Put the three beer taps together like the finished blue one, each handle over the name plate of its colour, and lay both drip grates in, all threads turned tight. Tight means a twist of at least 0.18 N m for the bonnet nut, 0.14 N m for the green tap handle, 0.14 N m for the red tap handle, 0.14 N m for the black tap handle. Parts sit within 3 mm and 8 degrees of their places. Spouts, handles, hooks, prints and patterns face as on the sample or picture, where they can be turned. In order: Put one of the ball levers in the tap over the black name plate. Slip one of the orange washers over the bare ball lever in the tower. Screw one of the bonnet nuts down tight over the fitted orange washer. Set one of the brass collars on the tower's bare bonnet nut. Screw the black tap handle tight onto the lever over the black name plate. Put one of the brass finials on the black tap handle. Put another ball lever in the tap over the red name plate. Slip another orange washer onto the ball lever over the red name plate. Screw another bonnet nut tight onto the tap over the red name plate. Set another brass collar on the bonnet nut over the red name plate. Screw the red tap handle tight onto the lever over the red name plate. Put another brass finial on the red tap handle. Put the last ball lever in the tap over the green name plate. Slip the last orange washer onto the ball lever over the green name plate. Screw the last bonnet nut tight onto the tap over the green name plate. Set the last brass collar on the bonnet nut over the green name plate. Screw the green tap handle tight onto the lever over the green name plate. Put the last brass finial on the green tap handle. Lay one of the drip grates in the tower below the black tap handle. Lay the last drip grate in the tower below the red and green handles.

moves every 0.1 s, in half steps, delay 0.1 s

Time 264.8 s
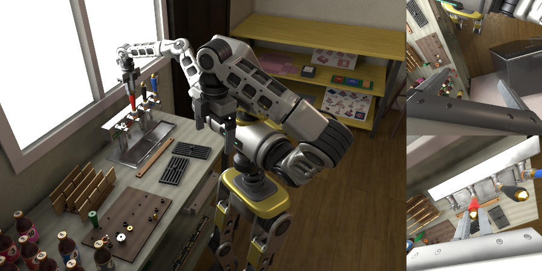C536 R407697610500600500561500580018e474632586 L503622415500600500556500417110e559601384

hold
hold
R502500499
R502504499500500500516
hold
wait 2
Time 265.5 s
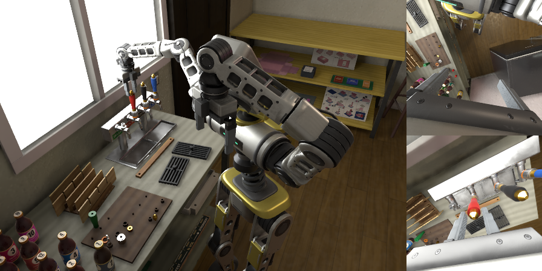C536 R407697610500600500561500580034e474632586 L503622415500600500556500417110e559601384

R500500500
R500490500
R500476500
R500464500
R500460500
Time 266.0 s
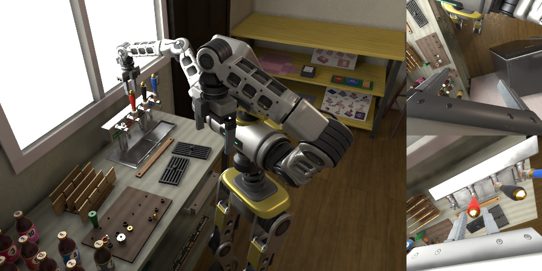C536 R407694610500600500561500580034e475632585 L503622415500600500556500417110e559601384

R500468500
R500478500
R500488500
hold
hold
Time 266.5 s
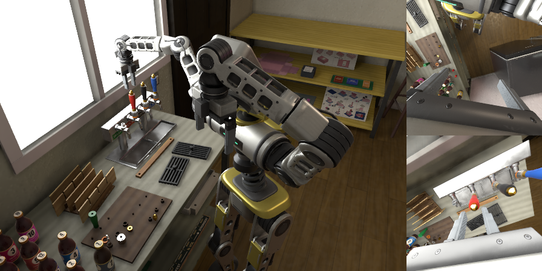C536 R407687610500600500560500580034e475629584 L503622415500600500556500417110e559601384

hold
R499488492500498500500
R499478481500496500500
R498484458500490500500
R499502434500484500500
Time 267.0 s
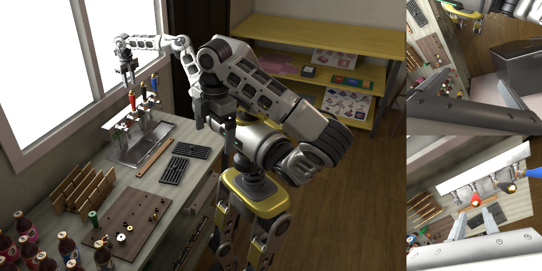C536 R407684607500600500559500581034e475628584 L503622415500600500556500417110e559601384

R498522415500478500500
R497536402500476500488
R495544398500474500500e501504502
R496546400498472501500e493510503
R495546398498472501500e485510500
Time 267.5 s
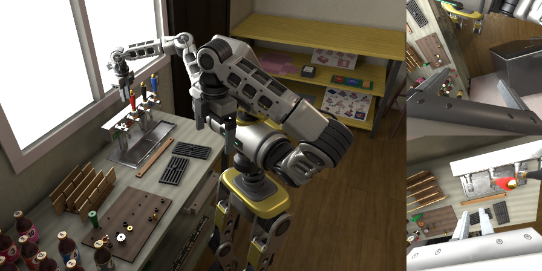C536 R406692582500600500539500592022e478625584 L503622415500600500556500417110e559601384

R497546398500474500500e476516499
R497546398500474500500e469520498
R496544400498474501500
R498546399498474501500
R497546398500474500500
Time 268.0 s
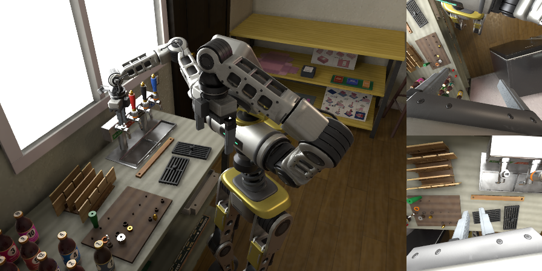C536 R406704554500600500515500599022e471630583 L503622415500600500556500417110e559601384

R495546398500472500500
R496546400500472500500
R497540413500476500500
R497534428498482501500
R496532432498484501500e466658469
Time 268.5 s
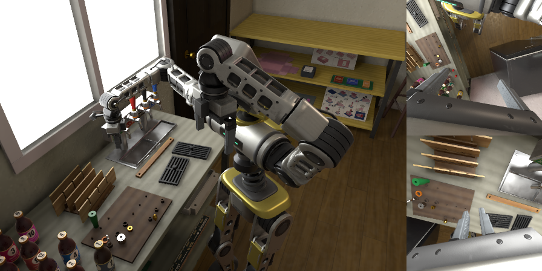C536 R405716528500600501490499600022e455651580 L503622415500600500556500417110e559601384

R497536419500480500500e462638444
R496540400500474500500
R496546396500472500500
R496546396500472500500e462558418
R497546398498474501500e466538421
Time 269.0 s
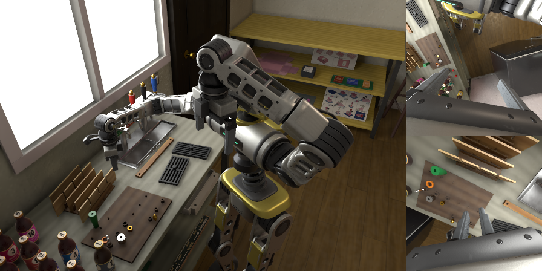C536 R404727504500600500469500595022e445685564 L503622415500600500556500417110e559601384

R497546398498474501500
R497546398500474500500
R497546398500472500500
R498546399498472501500
R496544400499474503500
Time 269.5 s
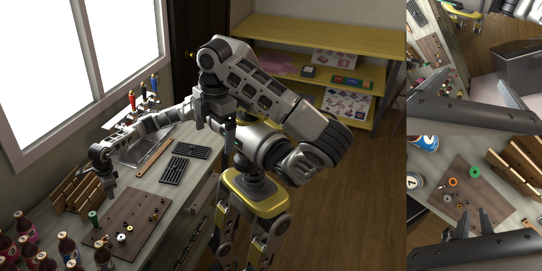C536 R403740476501600501446500584022e437695540 L503622415500600500556500417110e559601384

R497546402499474503500
R497548408498476501500
R498548425500480500500
R498544442500482500500
R499536466498488501500
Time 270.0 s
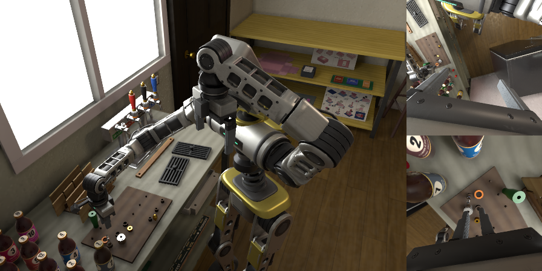C536 R403753452500600501428500570022e437699517 L503622415500600500556500417110e559601384

R500528485
R500516496
R499506498
hold
hold
R496508502
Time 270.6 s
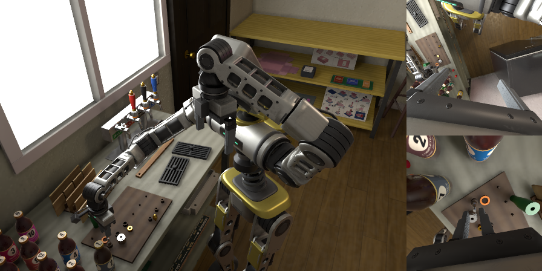C536 R402758448500600500426500567022e438700511 L503622415500600500556500417110e559601384

R494518500
R496532500
R497538499
R500532500
R500522500
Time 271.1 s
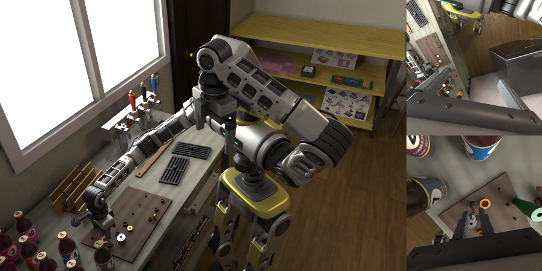C536 R402764448500600500426500567022e439701510 L503622415500600500556500417110e559601384

R500514500
R500508500
R500504500
hold
hold
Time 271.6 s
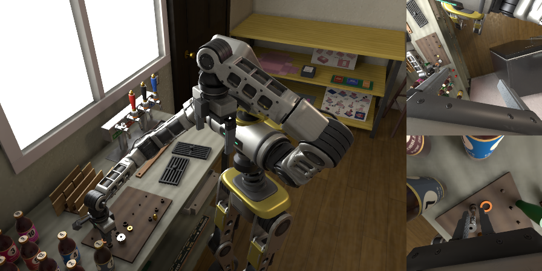C536 R401767448500600500426500567022e440702509 L503622415500600500556500417110e559601384

R500500500500500500478
hold
hold
hold
hold
